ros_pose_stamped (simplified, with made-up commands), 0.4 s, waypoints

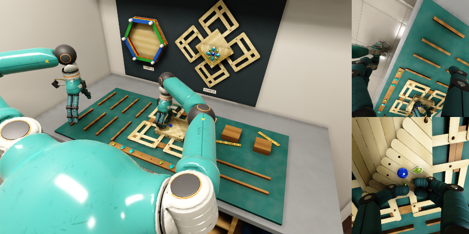R 582 44 839, -12 2 -99, -98 18 12, 8, tips 0 -11 123, 12 14 131, -12 14 130. L 391 337 982, 1 1 -100, 94 33 1, 126, tips 0 88 138, 12 -86 139, -12 -87 139. Base. Camera -162 -289 1507, 75 28 -60, 36 -93 2
right_pose: {position: {x: 0.5818, y: 0.0443, z: 0.8389}, orientation: {x: 0.640, y: -0.766, z: -0.044, w: 0.039}}
right_gripper: {position: 0.0077}
right_thumb: {thumb_x: 0.0000, thumb_y: -0.0108, thumb_z: 0.1226}
right_index: {index_x: 0.0115, index_y: 0.0139, index_z: 0.1306}
right_middle: {middle_x: -0.0115, middle_y: 0.0141, middle_z: 0.1303}
left_pose: {position: {x: 0.3907, y: 0.3370, z: 0.9821}, orientation: {x: 0.577, y: 0.817, z: 0.006, w: 0.004}}
left_gripper: {position: 0.1261}
left_thumb: {thumb_x: 0.0000, thumb_y: 0.0880, thumb_z: 0.1379}
left_index: {index_x: 0.0115, index_y: -0.0864, index_z: 0.1390}
left_middle: {middle_x: -0.0115, middle_y: -0.0867, middle_z: 0.1388}
base: {forward: 0.0000, left: 0.0000, turn_left: 0.000}

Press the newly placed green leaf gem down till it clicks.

right_pose: {position: {x: 0.5811, y: 0.0443, z: 0.8398}, orientation: {x: 0.640, y: -0.766, z: -0.044, w: 0.040}}
right_gripper: {position: 0.0196}
right_thumb: {thumb_x: 0.0000, thumb_y: -0.0231, thumb_z: 0.1365}
right_index: {index_x: 0.0115, index_y: 0.0139, index_z: 0.1307}
right_middle: {middle_x: -0.0115, middle_y: 0.0142, middle_z: 0.1303}
left_pose: {position: {x: 0.3921, y: 0.3375, z: 0.9822}, orientation: {x: 0.577, y: 0.817, z: 0.005, w: 0.004}}
left_thumb: {thumb_x: 0.0000, thumb_y: 0.0882, thumb_z: 0.1378}
left_index: {index_x: 0.0115, index_y: -0.0861, index_z: 0.1393}
left_middle: {middle_x: -0.0115, middle_y: -0.0865, middle_z: 0.1388}
base: {forward: -0.0001, left: 0.0001, turn_left: 0.000}
